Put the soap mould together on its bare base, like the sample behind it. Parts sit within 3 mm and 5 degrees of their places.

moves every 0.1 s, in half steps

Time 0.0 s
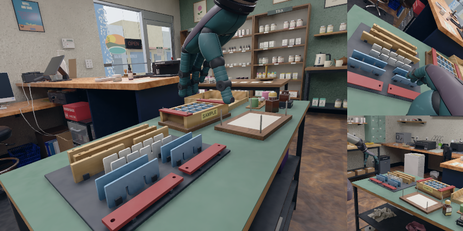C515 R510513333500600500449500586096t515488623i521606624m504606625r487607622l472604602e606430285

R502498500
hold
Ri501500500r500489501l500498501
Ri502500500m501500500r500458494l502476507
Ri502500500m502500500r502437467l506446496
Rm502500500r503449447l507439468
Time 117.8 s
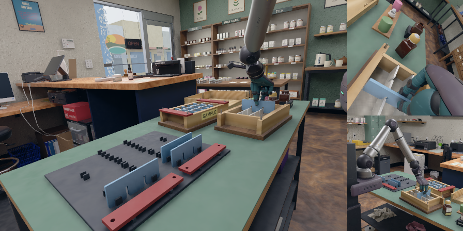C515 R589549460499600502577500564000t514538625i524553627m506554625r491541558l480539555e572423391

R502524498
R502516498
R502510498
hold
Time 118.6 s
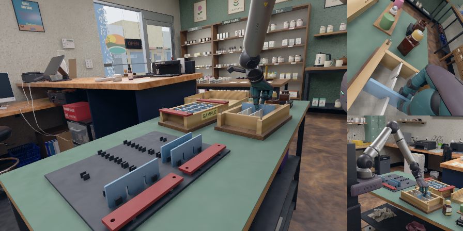C515 R590553460499600502577500564000t514538625i524553627m506554625r491541558l480539555e570426393

R502526500498498498500e477526509
R502524498
R500516498
R502508498500500500500
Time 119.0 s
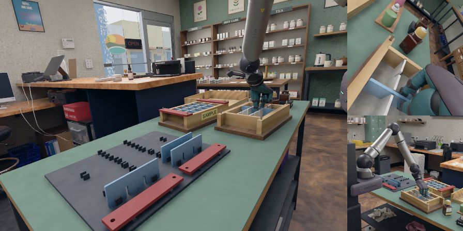C515 R590557460500600501577500564000t514538625i524553627m506555625r491541558l480539555e567429394

hold
hold
Rt502510497i499497499m500496498l500499501
Rt501503499i500499500m500499499
Rt500499500i500501500m500501500l500501500
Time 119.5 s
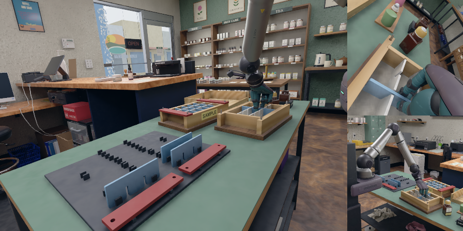C515 R590557460500600501577500564002t514537625i524553627m506555625r491541558l479538556e567429394

Rt500497500i500507501m500503500l500501499
Rt500496500i499504500m500505500
Rt501494499i500512500m500507500r500500503l500500502
Rt501496499i500509499m500504500r500500504
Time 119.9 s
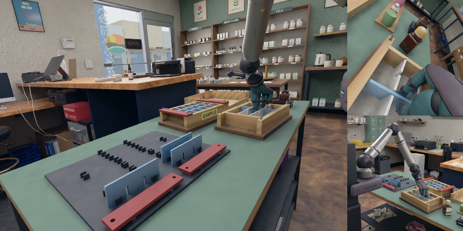C515 R590557460500600501577500564013t515532625i523559627m506561625r491541559l479539556e567429394

Rt500498499i501508499l500500503
Rt500501500i501501499r499500502
Rt500501500r499500502l500500502
Ri500498499
Rr500500502
Rr500500502
Rr500500502
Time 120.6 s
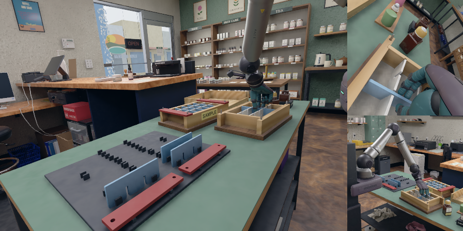C515 R590557460500600501577500564014t515532624i523561625m506562625r490540565l478539559e567429394

Rr500500502
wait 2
R500470498
R498440498500498500500
R483410486500490500500
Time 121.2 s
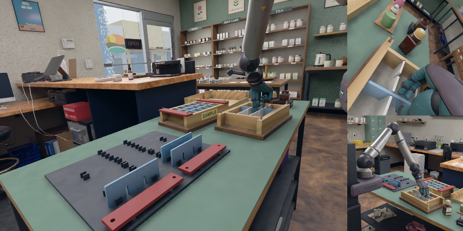C515 R589553460500600501577500564014t515532624i523561625m506562625r490540566l478539559e569427393

R465400472500480500500
R439422453500468500500e532436423
R420454439500458500500e509456424
R409480430500452500500e492474428
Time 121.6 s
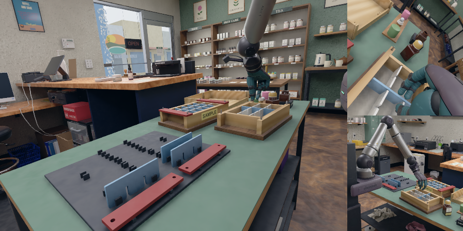C515 R582540454500600501567499575014t515532624i523561625m506562625r490540566l478539559e575416382

R404494425500448500500e487482433
R404498425500448500500e488486436
R402500424500446500500e487490440
R402500424500446500500e491492442
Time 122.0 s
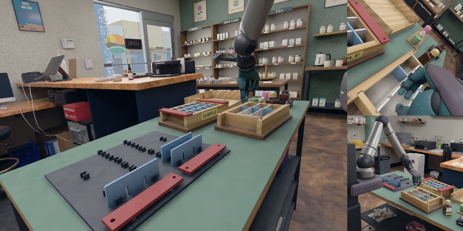C515 R566540443500600501543499590014t515532624i523561625m506562625r490540566l478539559e573413372

R402500424498446500500e490494446
R404500425498448500500
R404498425498448502500
R404498425500448502500
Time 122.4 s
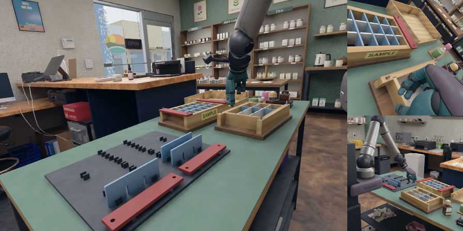C515 R550540431500600500515500599014t515532624i523561625m506562625r490540566l478539559e571412364

R402498424500446502500
R402500424500446500500e489502458
R402500426500446500500e488504462
R404500427500448500500e487506466
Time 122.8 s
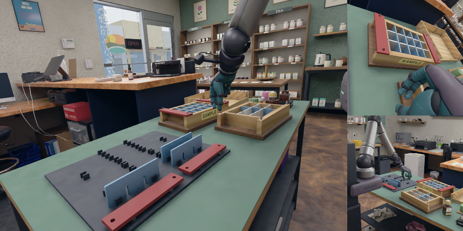C515 R534540419500600500485500599014t515532624i523561625m506562625r490540566l478539559e570412357

R404498427500448500500e490506471
R404498427500448500500e489506475
R402498424500446502500e488508479
R402498424500448502500e486510482
